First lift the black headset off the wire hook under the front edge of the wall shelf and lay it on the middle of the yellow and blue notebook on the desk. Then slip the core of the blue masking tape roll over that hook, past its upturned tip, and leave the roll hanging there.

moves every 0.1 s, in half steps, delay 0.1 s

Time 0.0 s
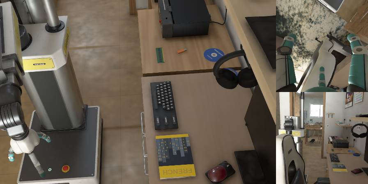C549 R390744388500600500600500505142t500418647i571541647m429541647e381682412

hold
R504500499498498501500t500504500i497498500m503498500
R510500501498494504500t500507500i494497500m506497500
R519500499496488508500t500510500i491495500m509495500
R526498499495484511500t500510500i491495500m509495500
R533498499493480514500t500509500i491495500m509495500
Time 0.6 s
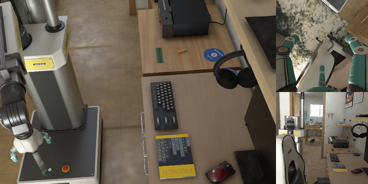C549 R393744388496600497599504511130t500427647i563537647m437537647e385682413

R540496499490474517500t500507500i492495500m508495500
R547494502489472519500t500505500i497498500m503498500
R550492503489472519500t500504500i497498500m503498500
R552490502488470518500t500500501i493496500m507496500
R553488500488470518500t500513501i476486499m524486499
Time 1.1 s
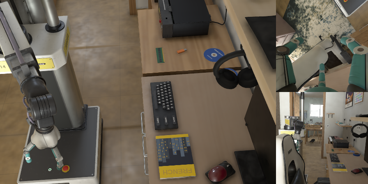C549 R405742388481597485591523534111t500437647i555532647m445532647e401682418

R557486503488470518500t500499500i500500499m500500499
R560486503488472518500t500501499i502501500m498501500
R559484506488472518500t500495499i512507500m488507500
R562482506485470517500
R566480509485470517500
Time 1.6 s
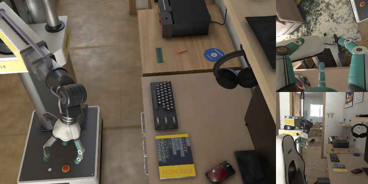C549 R420738389472590468574542553103t500438647i551529647m449529647e419682426

R569478509485470517500
R570476511485470517500
R572476514485472517500
R576474516484472516500
R580472519484470516500
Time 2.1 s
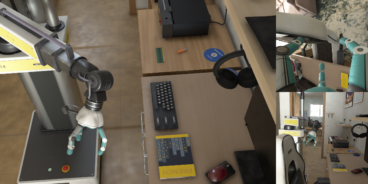C549 R439731391469579448549560563107t500438647i553531647m447531647e436682438

R582470525484470516500
R584470528484472516500
R585468530481472515500
R587466533481472515500
R589466539481472515500
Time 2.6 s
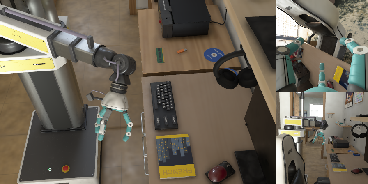C549 R462722398476565428522576561107t500438647i553531647m447531647e453682452

R591466542483472514500
R589464546482474512500
R586464549482474512500
R583464552482476512500
R583466555482476512500
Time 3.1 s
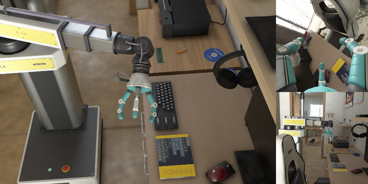C549 R487712410488549414497587550107t500438647i553531647m447531647e468682469

R581466559482476509500
R577466561482478509500
R575466565482480509500
R575466565482480509500
R573466569482480509500
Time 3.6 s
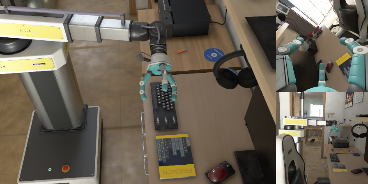C549 R509703427502534406480592533107t500438647i553531647m447531647e481682486

R570468571483480507500
R567468575483480507500
R563468576483480507500
R561468580483482507500
R559468581483482507500
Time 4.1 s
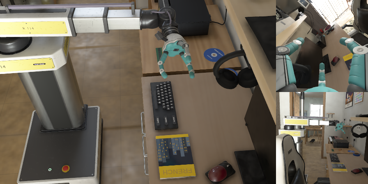C549 R527694447518519403469594513107t500438647i553531647m447531647e490682504

R556468583483482507500
R553468582483484504500
R547472577485486503500
R540476570486486504500
R528480556488490503500
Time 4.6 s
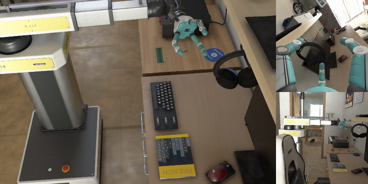C549 R542686469531506405464593494107t500438647i553531647m447531647e497682522

R521484542491492501500
R516490530496494501500
R509492520496496501500
R505496511
R502498506
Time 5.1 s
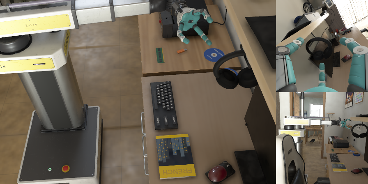C549 R547682479537500407463592485107t500438647i553531647m447531647e499682531

hold
hold
R499500498
R499504498
R500514500e500514500
R500530500e500530500
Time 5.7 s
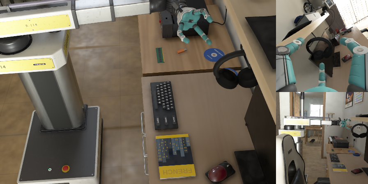C549 R547683479537500407463592485107t500438647i553531647m447531647e499682531

R500544500e500540500
R500554500e500546500
R500558500e500544500
R500554500e500544500
R500550500e500544500
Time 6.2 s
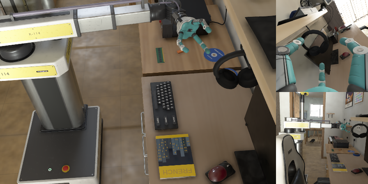C549 R547695479537502407462592487107t500438647i553531647m447531647e499693531

R500550500e500544500
R500548500e500544500
R499548498e499544498
R499550498e499544498
R500546500e500544500
